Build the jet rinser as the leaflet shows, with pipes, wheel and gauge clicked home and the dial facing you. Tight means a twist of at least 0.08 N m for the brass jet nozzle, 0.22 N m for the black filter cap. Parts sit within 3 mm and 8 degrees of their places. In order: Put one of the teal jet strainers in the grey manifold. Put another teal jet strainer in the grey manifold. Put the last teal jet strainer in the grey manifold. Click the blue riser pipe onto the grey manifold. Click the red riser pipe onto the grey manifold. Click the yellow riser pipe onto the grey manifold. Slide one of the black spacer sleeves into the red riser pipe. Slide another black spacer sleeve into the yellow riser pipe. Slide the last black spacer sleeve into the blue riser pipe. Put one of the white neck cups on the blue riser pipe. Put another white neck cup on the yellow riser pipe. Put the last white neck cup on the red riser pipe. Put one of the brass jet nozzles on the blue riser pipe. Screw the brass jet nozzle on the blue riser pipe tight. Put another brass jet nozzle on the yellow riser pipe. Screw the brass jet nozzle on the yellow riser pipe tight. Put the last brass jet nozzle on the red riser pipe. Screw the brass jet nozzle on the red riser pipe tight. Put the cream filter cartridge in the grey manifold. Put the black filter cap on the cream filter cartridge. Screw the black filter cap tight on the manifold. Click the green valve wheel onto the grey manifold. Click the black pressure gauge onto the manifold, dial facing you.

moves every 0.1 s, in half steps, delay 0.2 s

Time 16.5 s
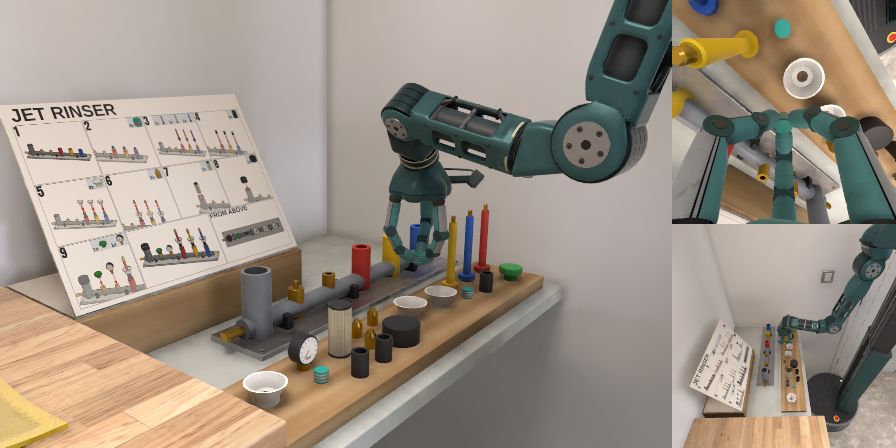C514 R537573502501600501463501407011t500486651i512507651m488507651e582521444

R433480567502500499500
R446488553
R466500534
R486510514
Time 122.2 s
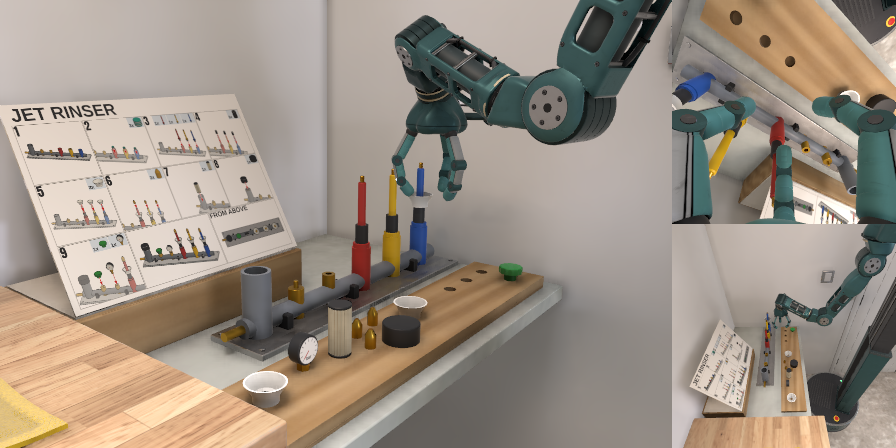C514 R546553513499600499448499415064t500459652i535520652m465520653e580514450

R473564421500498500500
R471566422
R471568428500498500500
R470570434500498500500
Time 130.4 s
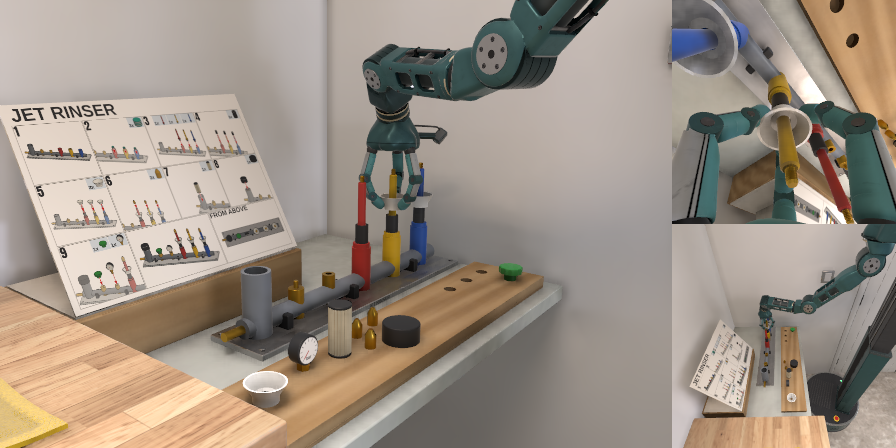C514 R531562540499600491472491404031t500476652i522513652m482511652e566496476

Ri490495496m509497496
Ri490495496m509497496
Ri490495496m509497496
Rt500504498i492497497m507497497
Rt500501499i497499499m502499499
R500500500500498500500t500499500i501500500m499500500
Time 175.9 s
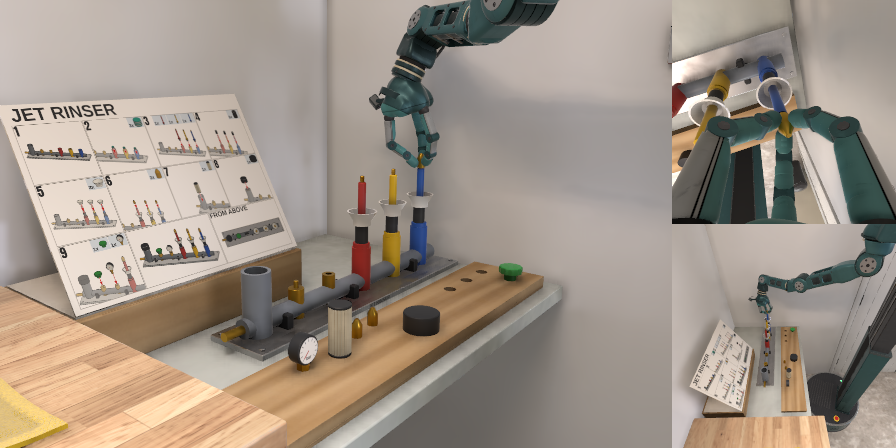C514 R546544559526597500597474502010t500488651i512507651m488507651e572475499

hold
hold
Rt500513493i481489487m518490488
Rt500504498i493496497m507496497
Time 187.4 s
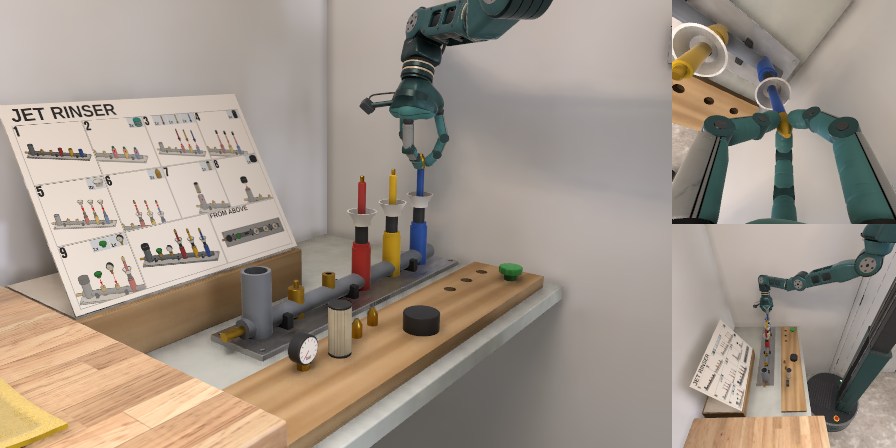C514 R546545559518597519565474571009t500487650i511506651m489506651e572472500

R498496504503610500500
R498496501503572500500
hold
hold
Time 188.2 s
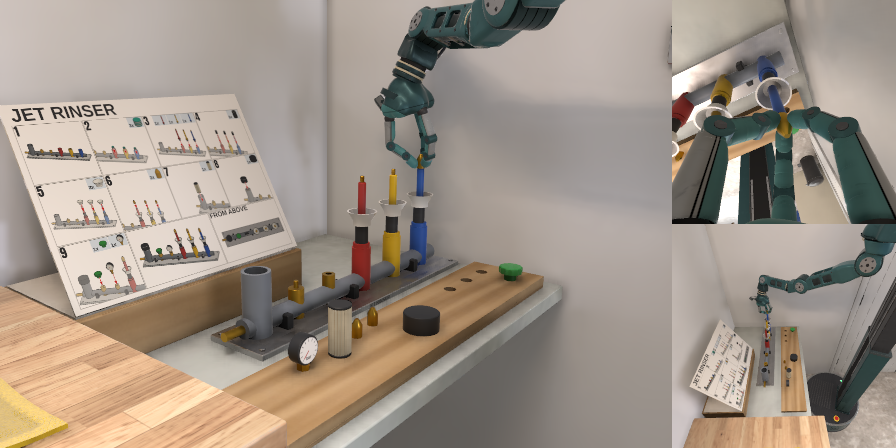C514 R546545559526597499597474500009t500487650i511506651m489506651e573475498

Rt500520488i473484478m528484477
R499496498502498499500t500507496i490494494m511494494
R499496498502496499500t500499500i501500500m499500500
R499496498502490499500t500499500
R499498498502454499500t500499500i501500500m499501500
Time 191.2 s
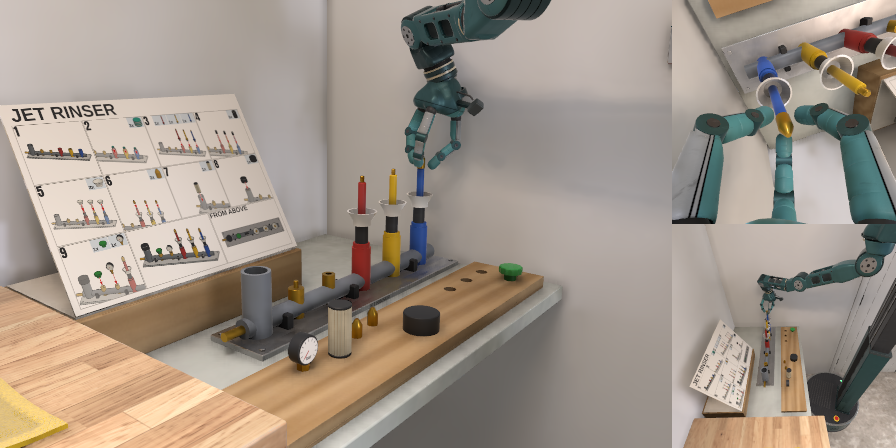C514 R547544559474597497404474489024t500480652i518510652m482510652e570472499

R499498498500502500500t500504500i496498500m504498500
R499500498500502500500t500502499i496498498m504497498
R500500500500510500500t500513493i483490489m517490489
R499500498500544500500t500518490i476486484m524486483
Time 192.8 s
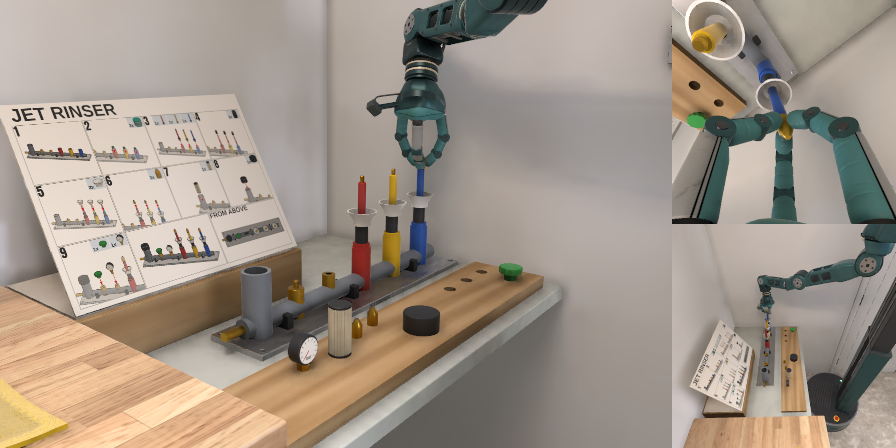C514 R546545559511597523541474587008t500489649i511506650m488507651e571471500

R500496503500616500500
R500496503502616499500
R500496506502610499500t500526482i463480465m537479464
R503494503503572500500t500525483i462480464m538478462
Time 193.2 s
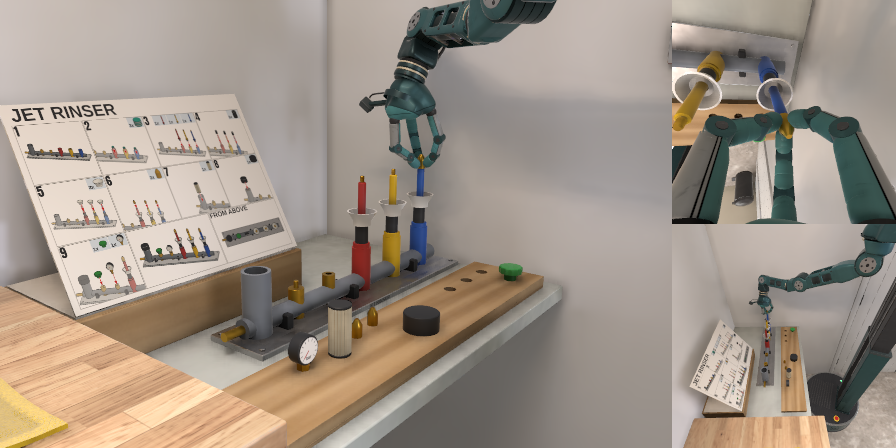C514 R546545559524597510588474540008t500490649i512507651m488507651e572474499

R504494499501532502500t500523485i464481466m539478462
Rt500522486i466482468m540478463
Rt500521486i466483468m539478463
Rt500516490i473486478m532482475
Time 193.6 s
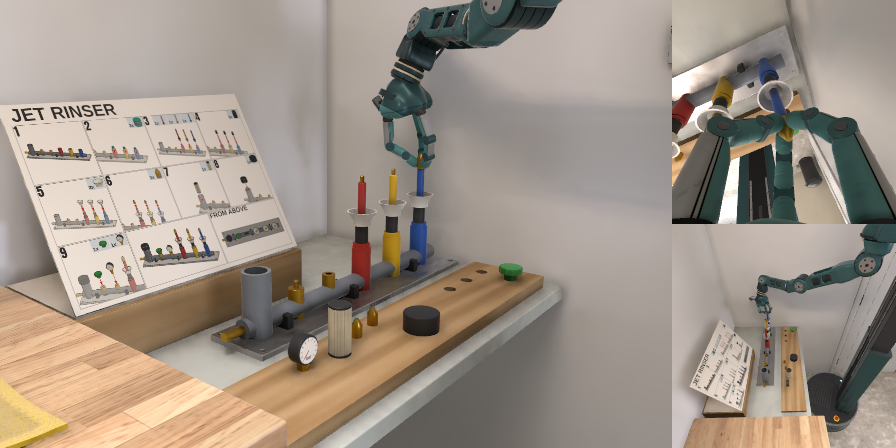C514 R545545560525597500597475501007t500491648i510506650m486508652e572475499

Rt500506497i490495494m512493494
R505494493502500499500t500499500i501500500m500500501
Rt500499500m499500500
R505496496500498497500t500499499i500500499m499501499
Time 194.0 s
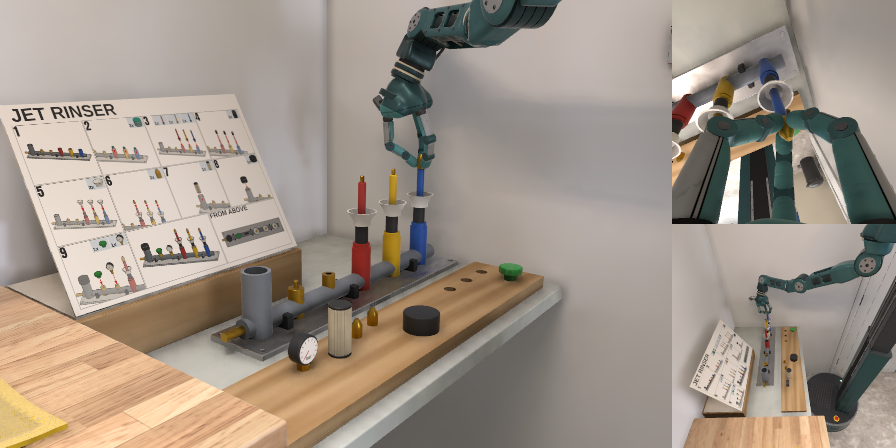C514 R545545560525597500597475501010t500490649i511507651m485509653e573475498

Rt500499499i500500499m498501499
R504500499502490499500t500495500i503502499m496503500
R505502496502456499500t500491502i505503500
R505502496502416499500t500489503i506504500
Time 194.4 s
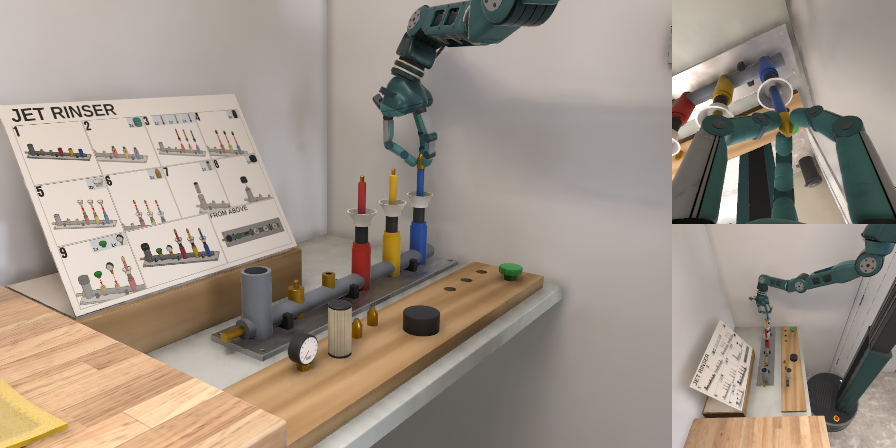C514 R546544559525597501597474503017t500486649i515508651m483510652e572475498

R502500496502392499500t500494503i504502501
R502500496500386500500
R503500495499384498500
R505498496499384498500
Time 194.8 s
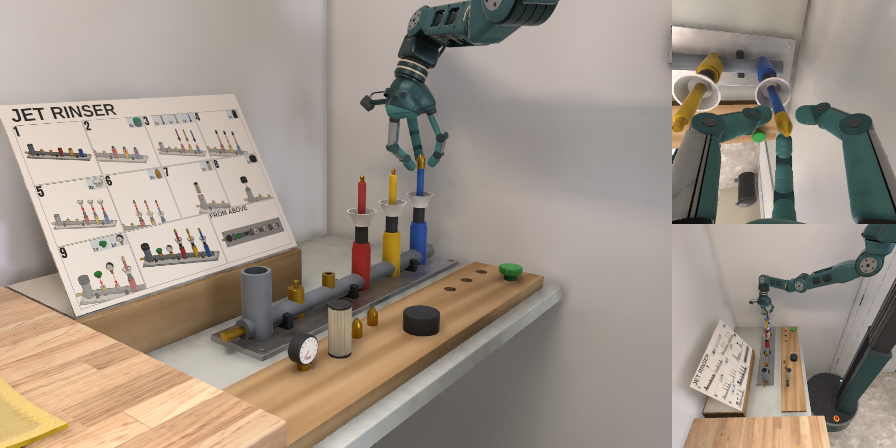C514 R546544559520596518574474562029t500477652i520511652m480511653e572474499

R504498499500384500500
R504500499500384500500
R504500499500384500500
R504498499499384498500
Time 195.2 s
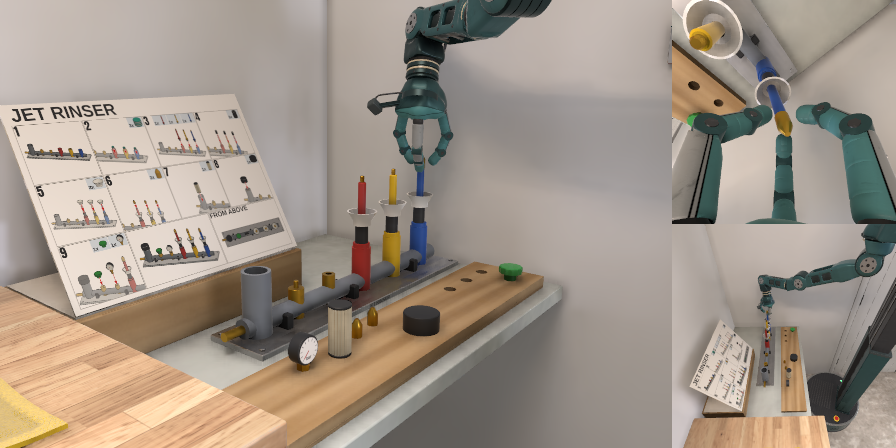C514 R547544559501596527505473596029t500477652i520512652m480511653e571471500

R503498500499386498500
R501500502500384500500
R501502502500384500500
R503500503500384500500
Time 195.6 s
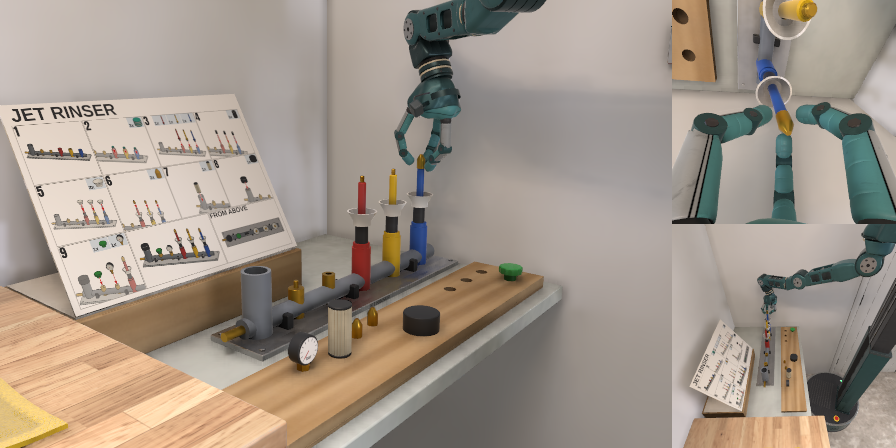C514 R547544559482596519434473570029t500477652i520511652m480511653e571470501

R500498506500384500500
R498500504500392500500
R498500501500428497500
hold
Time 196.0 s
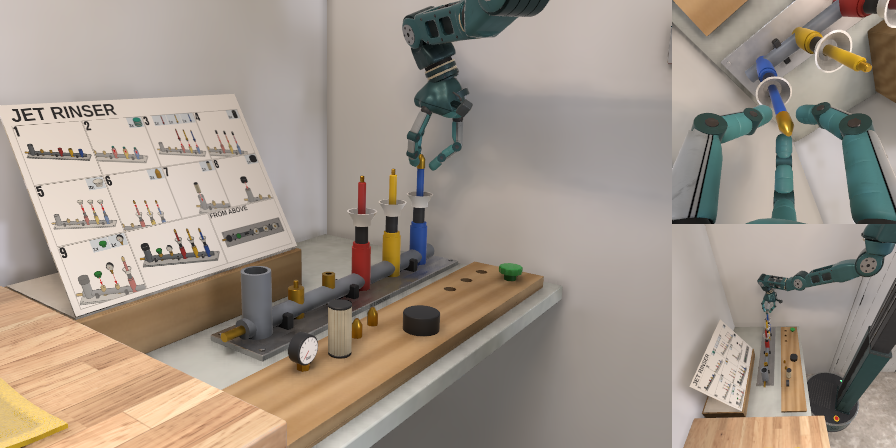C514 R547544559473596500404473501029t500477652i520511652m480511653e571471500

hold
hold
R500486500
R500472500
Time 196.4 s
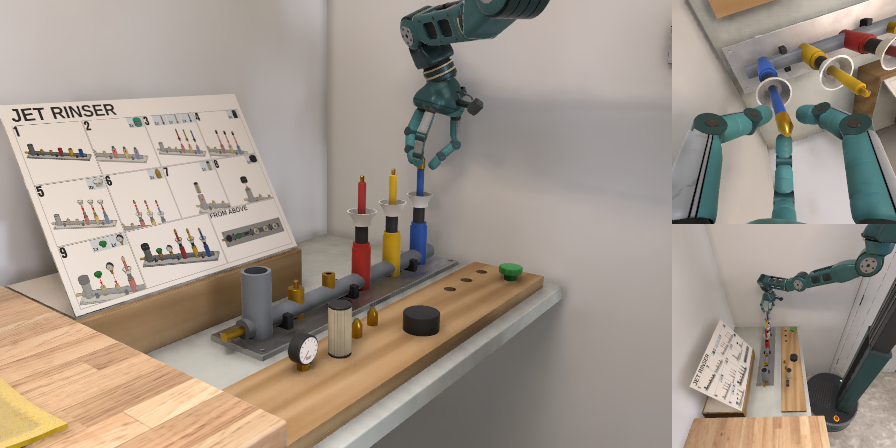C514 R547544559475597497404474489029t500477652i520511652m480511653e570472499

R500462500
R500464500
R500476500
hold
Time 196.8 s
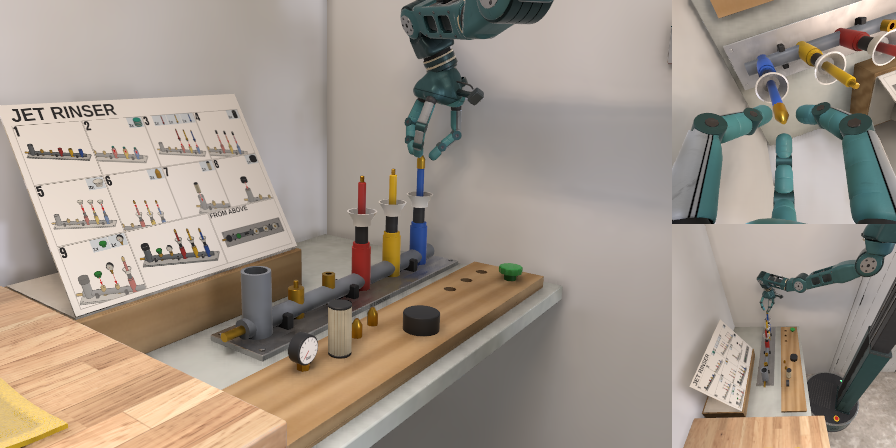C514 R547538559475597497404474489029t500477652i520511652m480511653e571474498

hold
hold
B496500500
B484500500
B472500500
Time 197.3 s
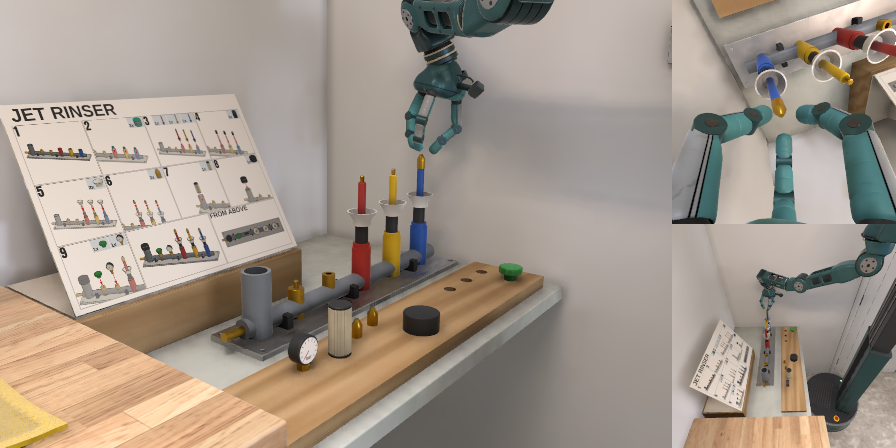C514 R547537559475597497404474489029t500477652i520511652m480511653e571474498

R504496492501500502500 B468500500
B477500500
R503496495
hold
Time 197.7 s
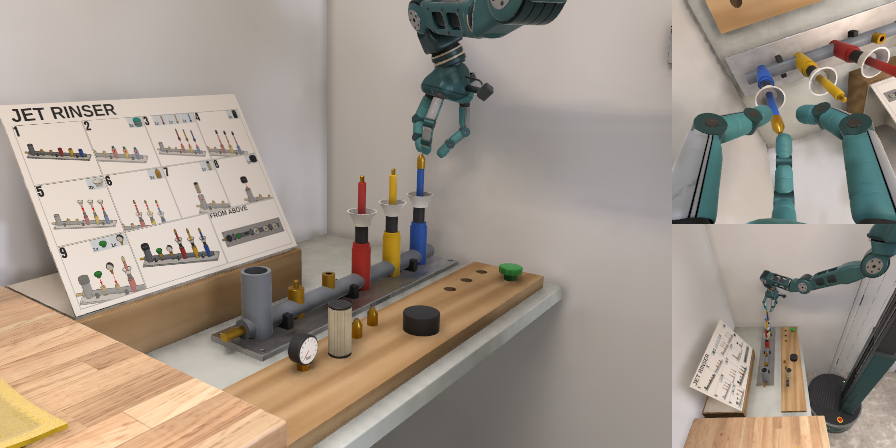C514 R551537552475597497404474489029t500477652i520511652m480511653e575474491

hold
hold
hold
hold
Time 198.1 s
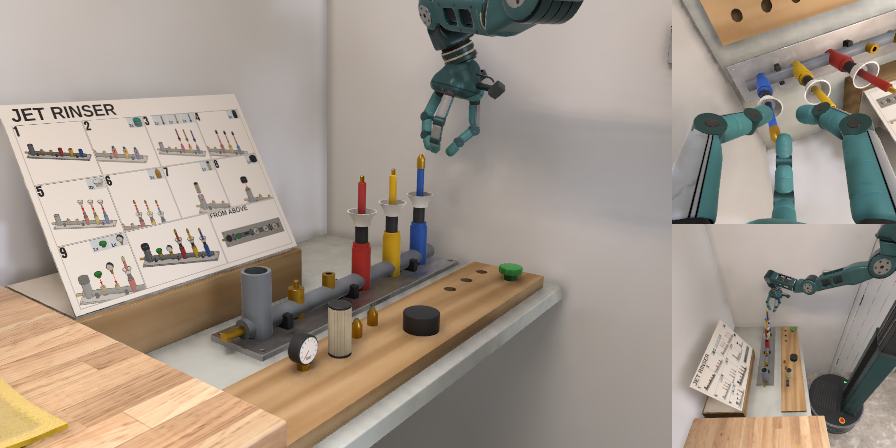C514 R552537550474597497404474489029t500477652i520511652m480511653e577475488

hold
hold
hold
hold
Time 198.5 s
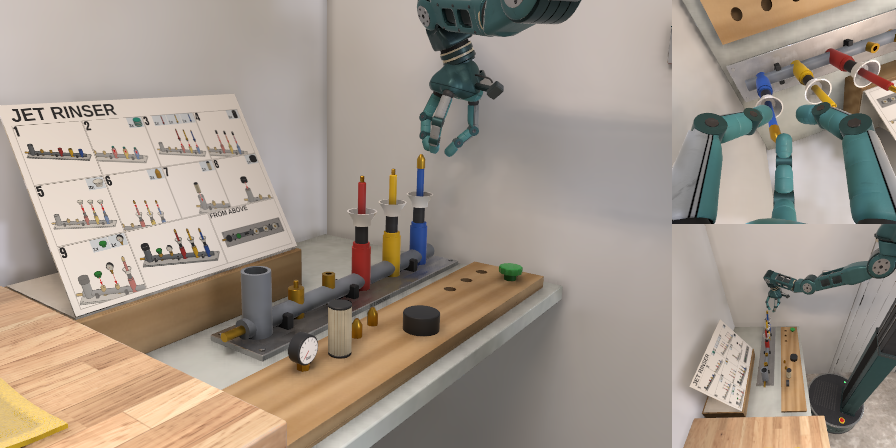C514 R553536548474597497404474489029t500477652i520511652m480511653e577475488

R490500482500496497500
R481500456502490496500
R470514426502482493500
R461530413501478492500
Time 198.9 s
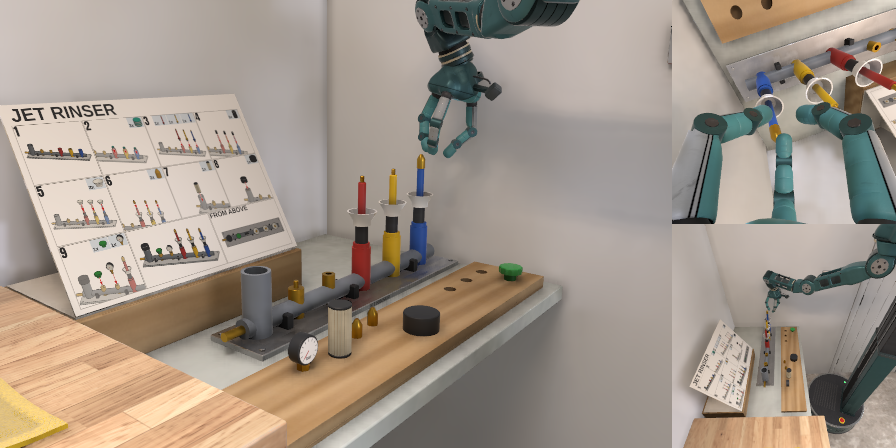C514 R551537547475597497404475488029t500477652i520511652m480511653e576479485

R456544407501476492500
R454550408502478490500
R454554408502476490500
R456552407502476490500
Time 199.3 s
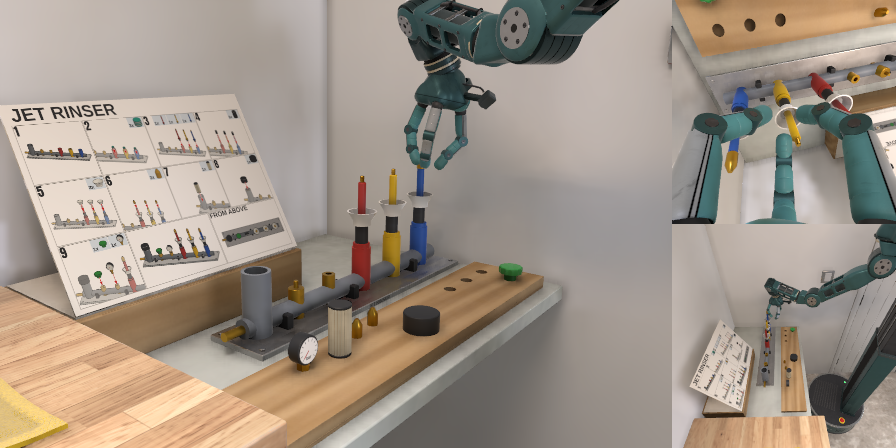C514 R545542532481598495405480475029t500477652i520511652m480511653e573490475

R458552407504476492500
R457554405504478492500
R458556410504478492500
R457558411504478492500
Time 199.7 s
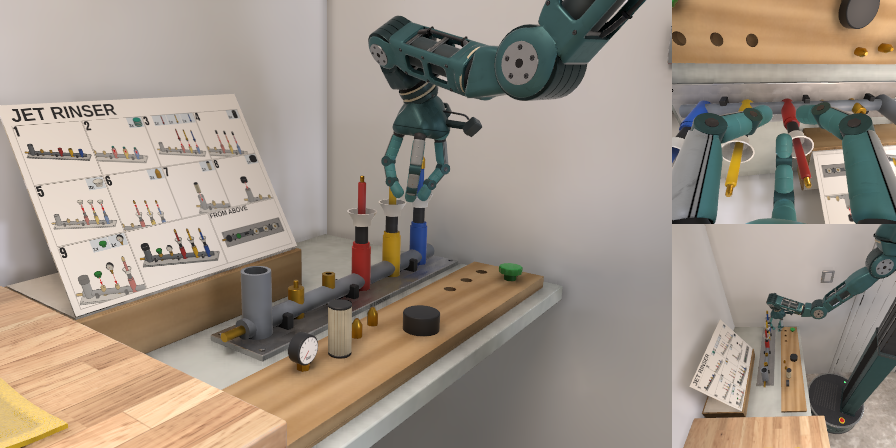C514 R535554511489599495411488457029t500477652i520511652m480511653e570502456

R458560413504478492500
R458562413503478495500
R459562414503478495500
R462564417505480493500
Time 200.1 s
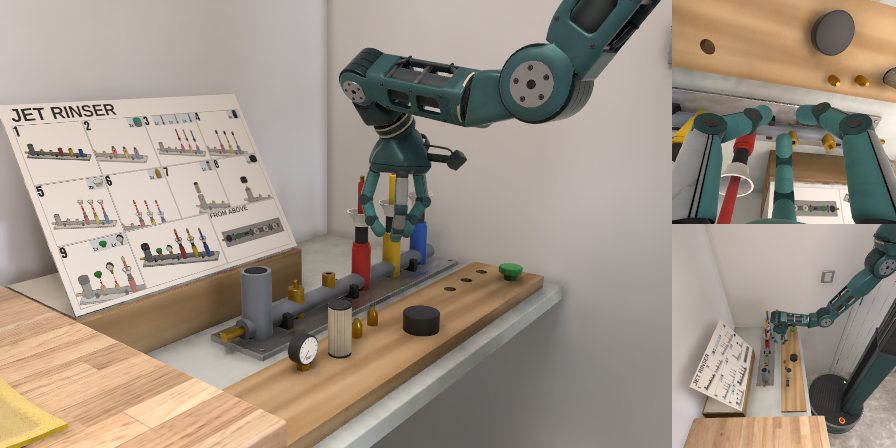C514 R527566493496600497418495443029t500477652i520511652m480511653e568506445

R470556436505484496500
R480546457503490497500
R492526481
R498510494500498500500
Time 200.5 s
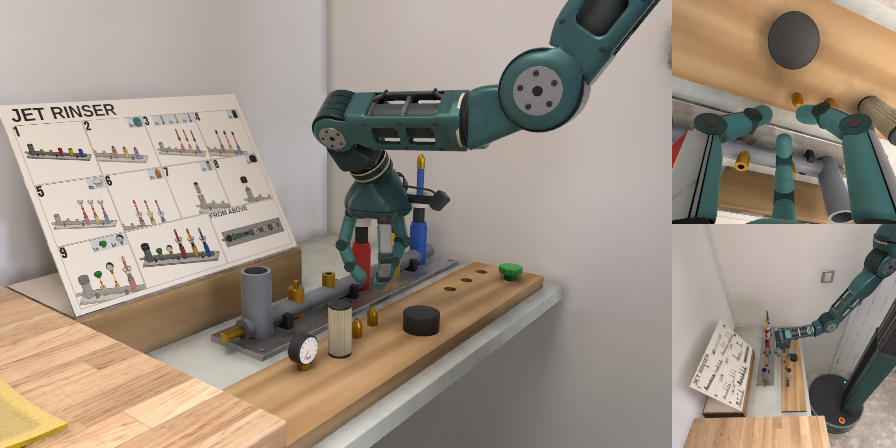C514 R520578478500600500426500433029t500477652i520511652m480511653e565506438

hold
hold
R503516497
R505534496
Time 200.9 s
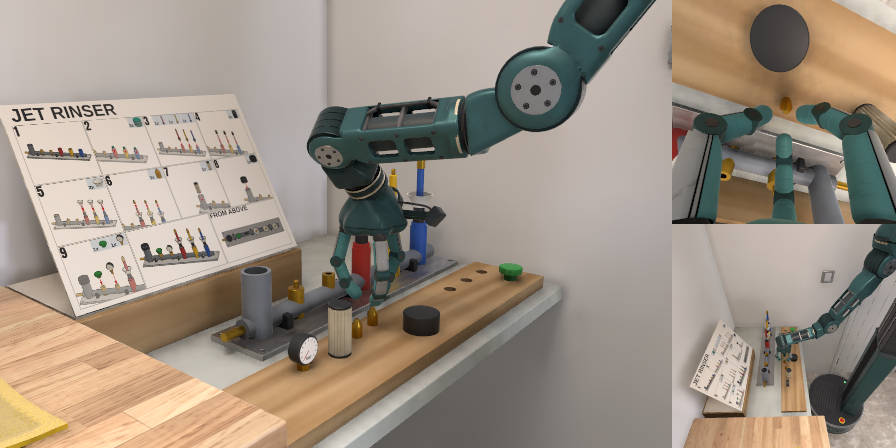C514 R519581476500600500427500432029t500477652i520511652m480511653e564506438

R505538496
R502530499
R502522499
R500514500
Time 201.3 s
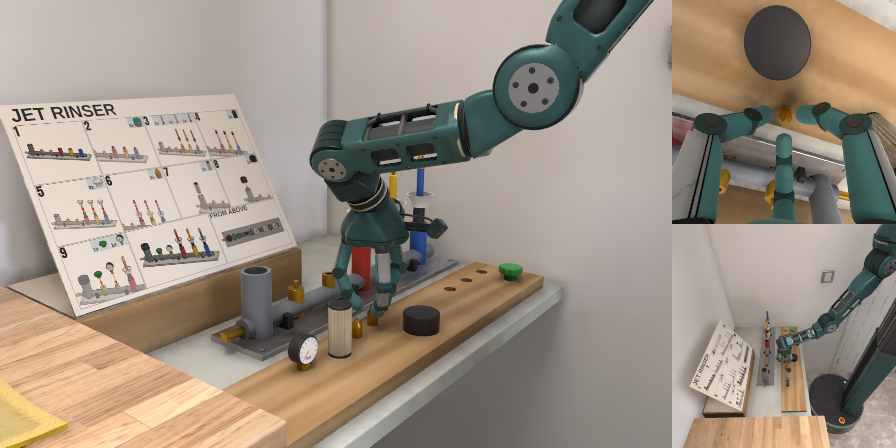C514 R520587475500600500427500432029t500477652i520511652m480511653e563505438

hold
hold
hold
hold
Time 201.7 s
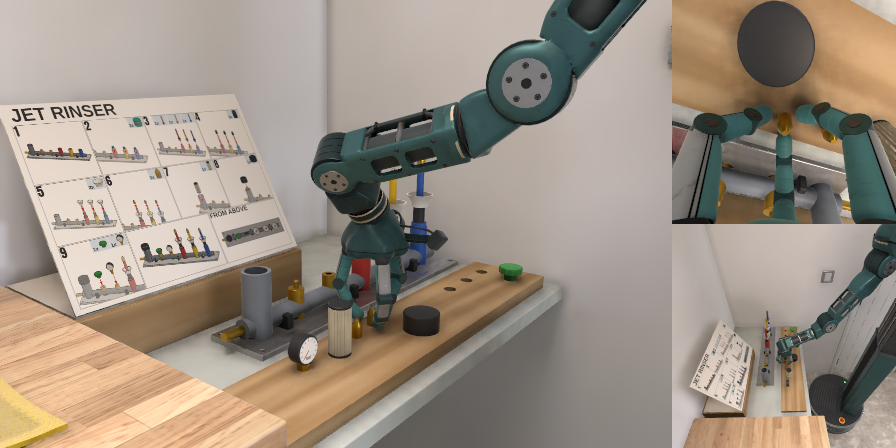C514 R520589475500600500427500432029t500477652i520511652m480511653e562504439

Rt500505500i497498501m505497500
hold
Rt500505500i496498500m505497499
Rt500505500i495497500m504498500
Rt500503499i495497498m505497498
Rt500514493i482489489m519489489
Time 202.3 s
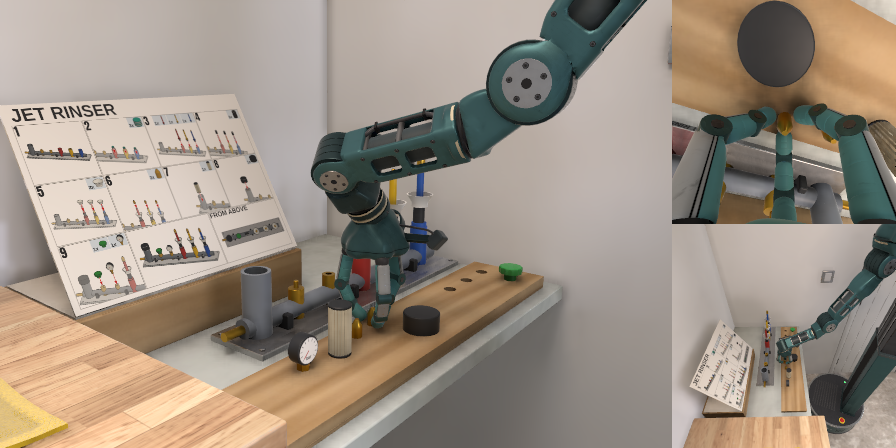C514 R520589475500600500427500432019t500483652i517510653m485509653e562504439

Rt500502499i497498498m503498498
Rt500508497i490494495m510494495
Rt500515492i481489489m519489488
Rt500522487i473485481m526485480
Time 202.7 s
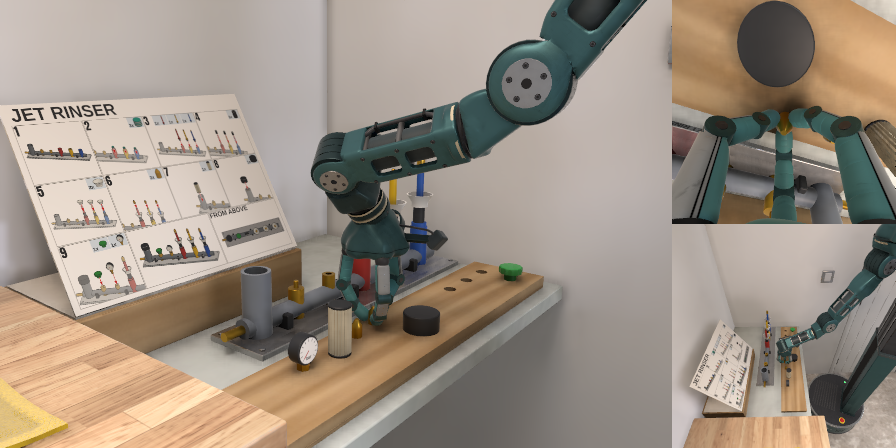C514 R520589475500600500427500432012t500486652i513508651m488507652e562504439

R500496500t500520489i475486483m524486483
R500488500t500518490i477487485m522487485
R500476500t500517491i478487486m521488486
R500464500t500516491i479488486m520488486
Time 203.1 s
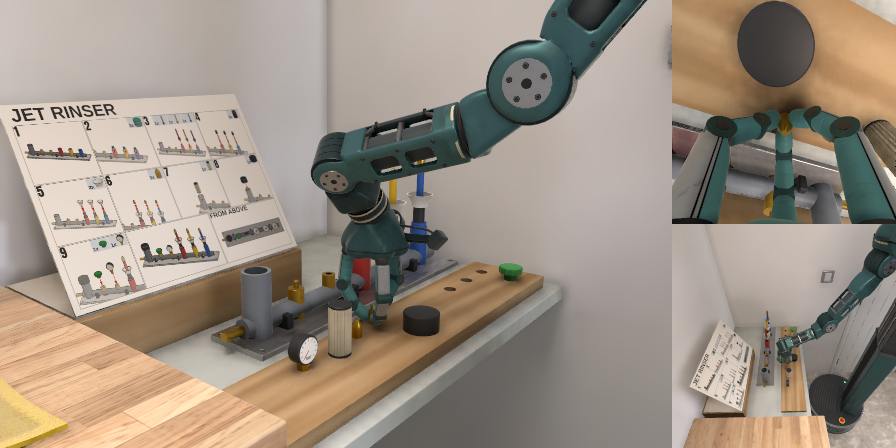C514 R520589475500600500427500432009t500487651i512507651m489506651e563505439

R500464500i480488487m519489487
Rt500515492i480488488m518489488
Ri481489488
Rt500514492m518490489
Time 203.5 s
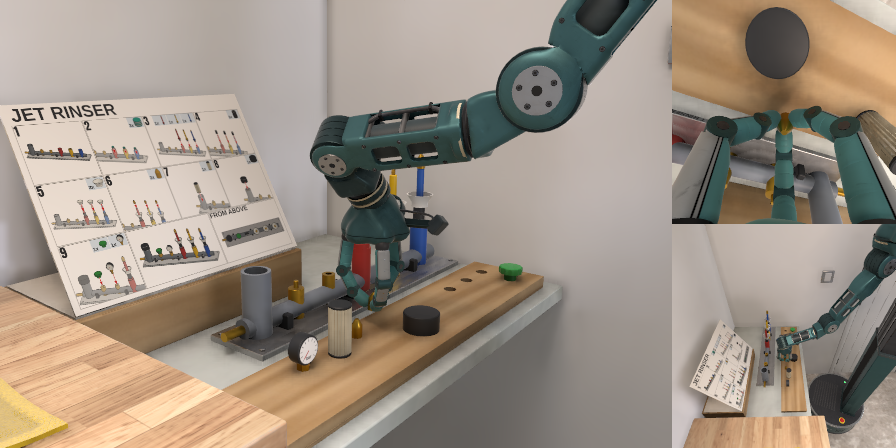C514 R520583475500600500427500432009t500487651i512507651m489506651e565506437

hold
Rt500514493m517490490
R503496503i482489489
R504478515500494500500
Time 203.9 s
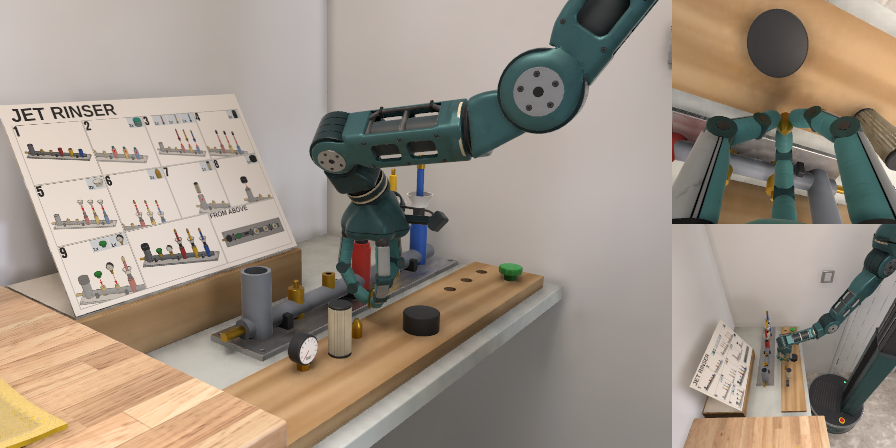C514 R520582475500600500427500432010t500487651i513507651m489506651e565506437

R506458529500484500500t500513493i483490490m516491490
R507442549500474497500t500512494i484490491m515492491
R511436563500466497500t500511494i485491492m514492492
R511434572503462497500i486491492m513493492
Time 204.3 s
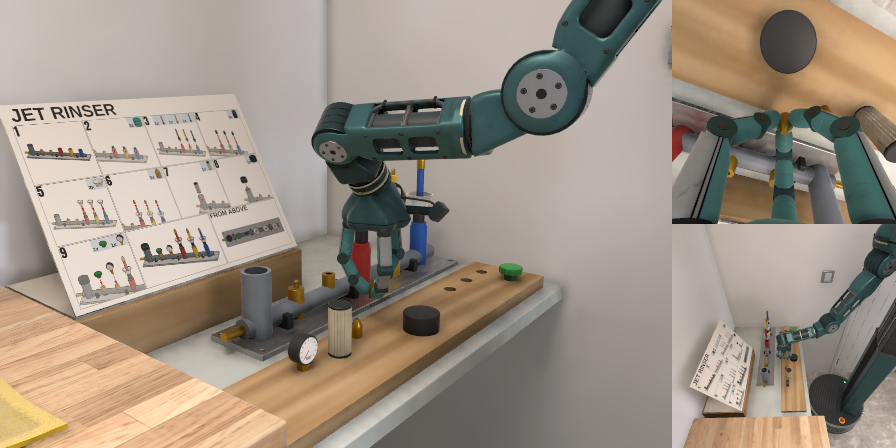C514 R521578478500600500430500428010t500487652i513507651m489506651e567507438

R514438572503462497500t500510495i486491492m513493493
R511440572503462497500i487492492m512493493
R511440572503462497500
R512442571503462497500t500509495i488492493m511494493
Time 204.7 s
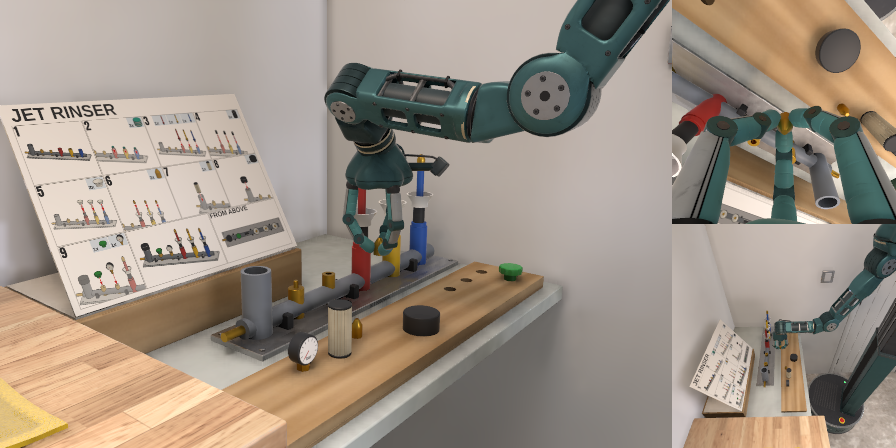C514 R523565492502600501450502413010t500487652i513507652m489506651e569508441

R514444572503462497500i488492493m511494494
R514448572503462500500
R512448573503462500500t500511495i486491492m513493493
R512448571504462499500t500512494i485490491m515492491
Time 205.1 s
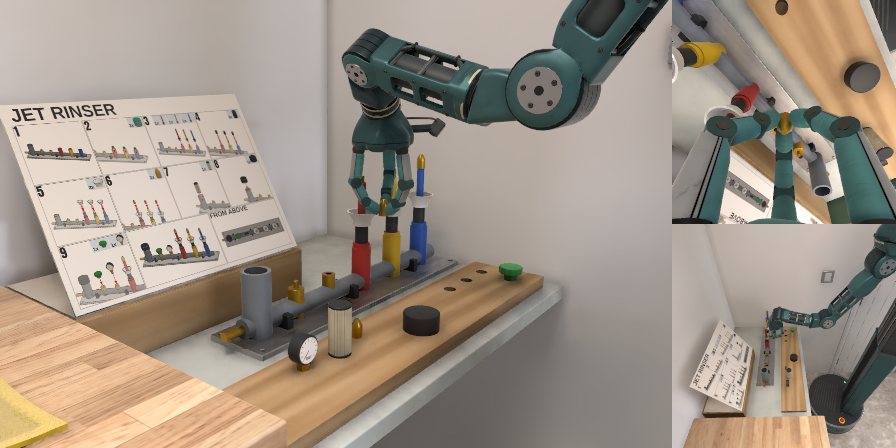C514 R526552508503600504478505403010t500487651i513507652m489506651e571506449

R512450571504462499500i484490491
R512452571504462499500i485490491
R514454572504462499500i486490491m514492492
R512458571503462500500
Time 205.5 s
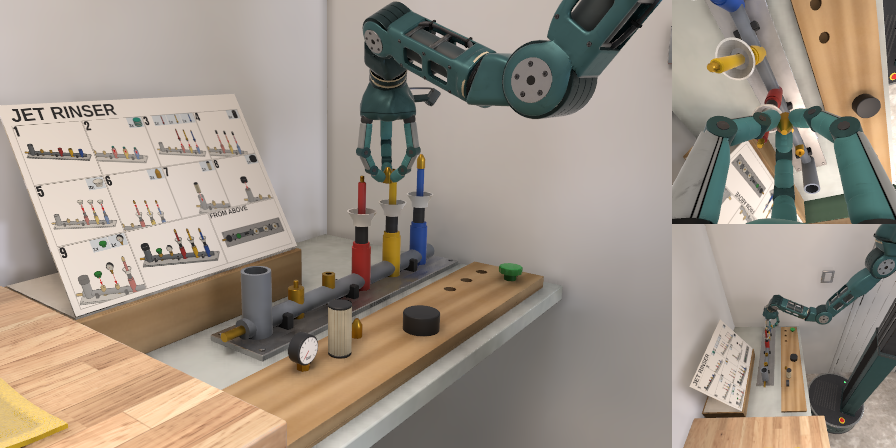C514 R528542523502600507505507400010t500487652i513507652m489506651e572502457

R513464568503464500500t500511495i486491492m513493493
R511478553503472500500
R508492538503480500500i487491492
R503500519t500510495i487491493m512493493
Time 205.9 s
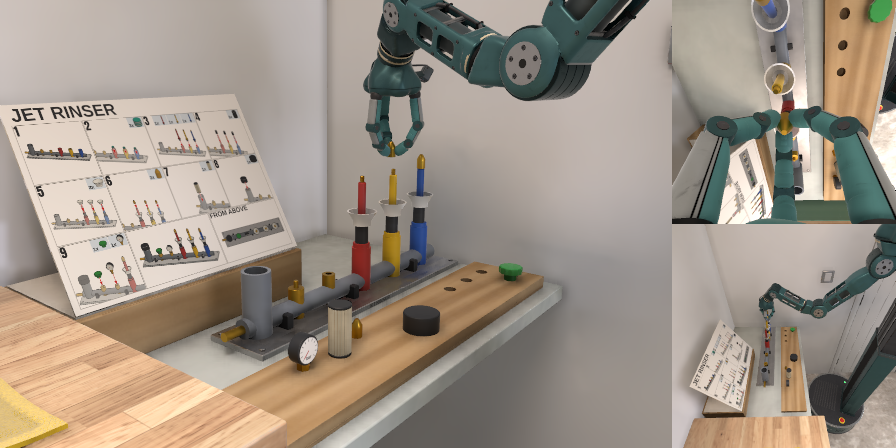C514 R530534538500600509530509405010t500487652i513507652m489506652e573498465

R500500506500496500500t500509495i489492493m511494494
R500500500i490492494m510494495
Rt500508496i490493494m509495495
Ri490492494m510495495
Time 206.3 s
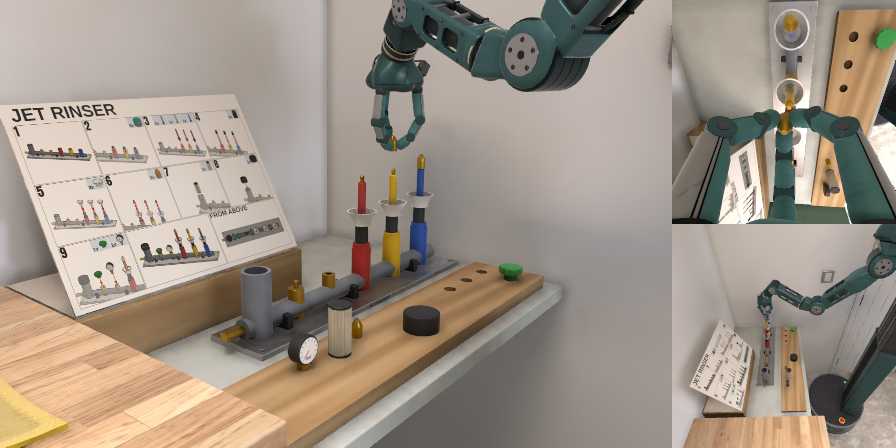C514 R531533541500600509537509407010t500487652i513507652m489507652e573497467

Rt500509496i489492494m511494494
R500504500t500509495i489492493
R499514498i489492493e500516500
R499526498i489492493e500528500
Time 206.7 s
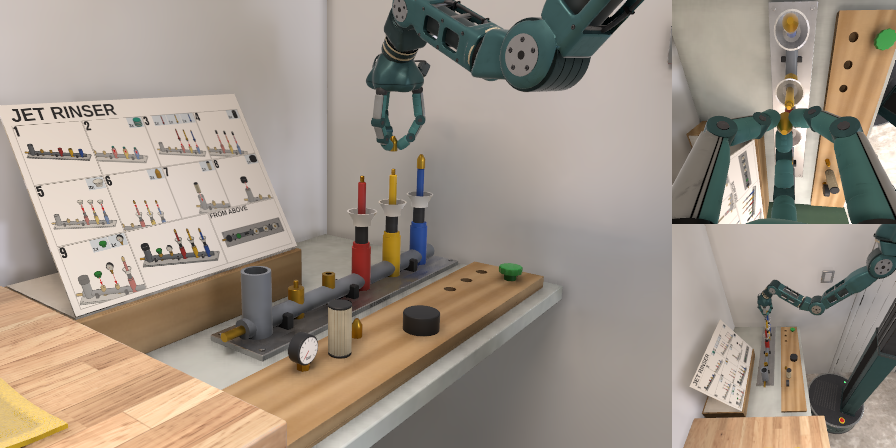C514 R531534541499600510537509407011t500487652i513507652m489507652e573497467

R499528498t500510495i488492493m512494493e500532500
R500516500t500512494i485490491m515492491
Ri485489491
Rt500513493i484489490
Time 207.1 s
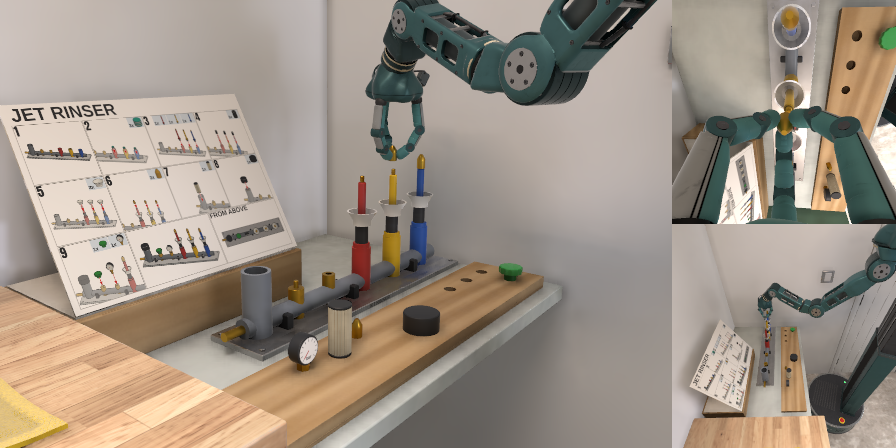C514 R531539541500600509537509407010t500487651i513507652m489506652e573502467

Ri485489490
R500500500i485489490
Ri484489490m515491491
R502504499i484489490
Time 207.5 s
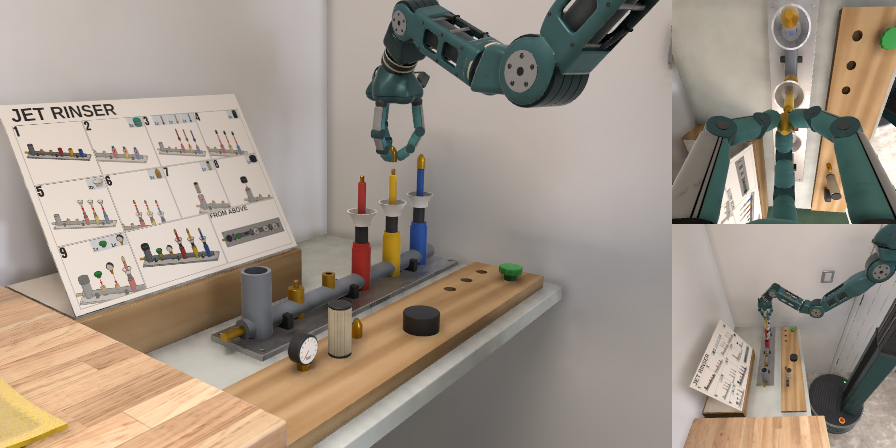C514 R531539541500600510537509407010t500487651i512507651m489506651e573502467

R503510497i484489490m516491490
R505514496i484489490
R503514497i484489490
R502514499i484489490
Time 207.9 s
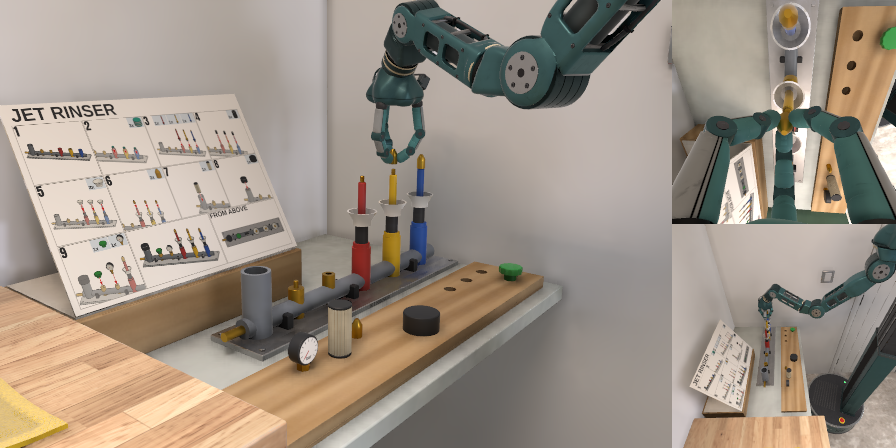C514 R531540541499600510537509407010t500487651i512507651m489506651e574502466

R500512500i484489490
R498512501i484489490
R500510500i484489490
R500506500i484489490
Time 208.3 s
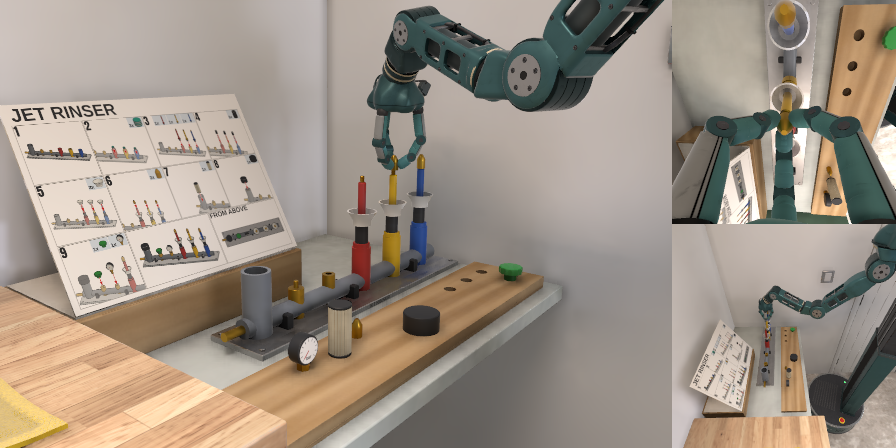C514 R531543541500600510537509407010t500487651i512507651m489506651e574503466

R500500500500502500500i484488490
R500500500500530500500t500514493i483488490
R498502501500566500500i483488489
R498502501500590500500i484488490
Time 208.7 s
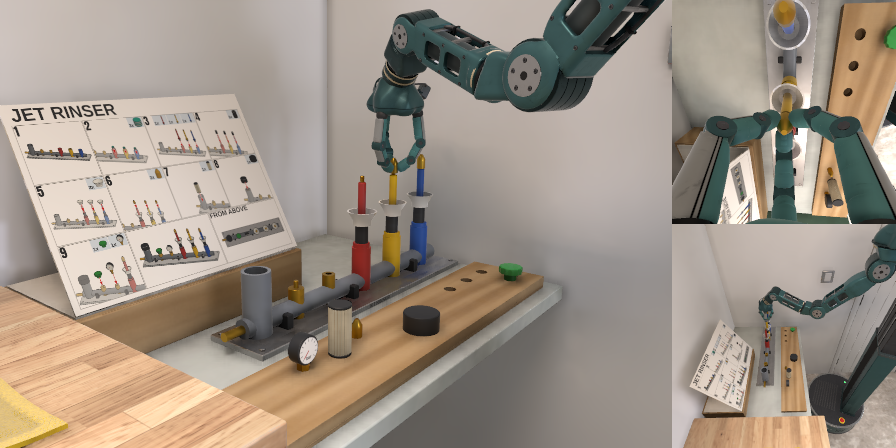C514 R531544540500600509530509405010t500487651i512507651m489506651e574503466

R498502501502596499500t500513493i484489490m515491491
R498502501502596499500i485489490
R500502503500594500500t500512494i486489491m514492492
R500502503500578500500i486489491
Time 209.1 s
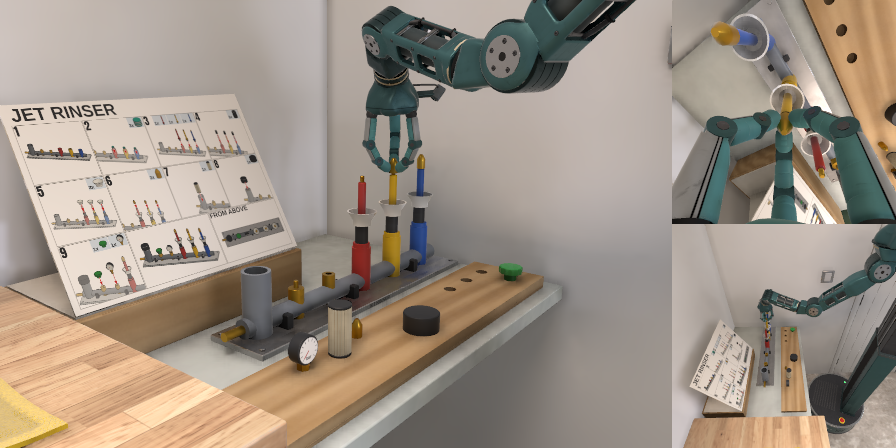C514 R531544541506600508467509406010t500487651i512507652m489506651e564494469

R500500503500556500500i486489491
R500502503500540500500i486489491
R498502501500534500500i486490491m513493492
R502500499500528500500i486489491
